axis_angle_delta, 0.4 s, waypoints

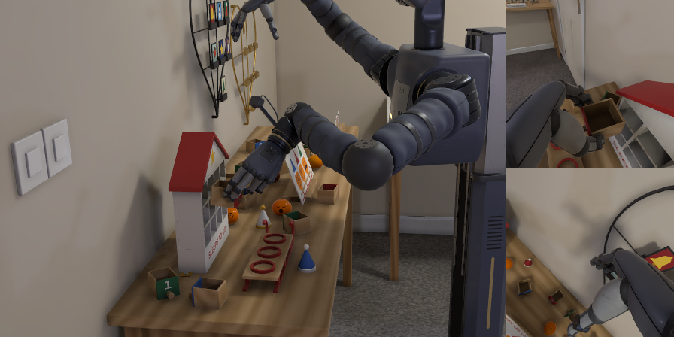R 450 -345 489, 0 0 -100, 100 0 0, 96, tips 15 -12 123, 21 106 124, 4 106 125, -13 107 122, -28 104 102. L 551 196 201, 57 -22 -79, -36 -93 1, 45, tips 15 -16 124, 23 -77 125, 6 -77 125, -10 -43 56, -22 -42 51. Base. Camera 593 1575 667, -6 -96 -29, -100 7 -4

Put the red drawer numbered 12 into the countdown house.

right position: 0.0 0.0 0.0; thumb: 0.0 0.0 0.0
left position: 0.8 -1.6 -0.3; rotation: 0.01 -0.08 1.00 5.5; gripper: 3.1; thumb: 0.1 -1.7 -0.3; index: -0.1 1.0 -0.1; middle: 0.0 0.9 -0.2; ring: 0.0 0.0 0.0; little: 0.1 0.1 0.1
base: 0.0 0.0 0.0
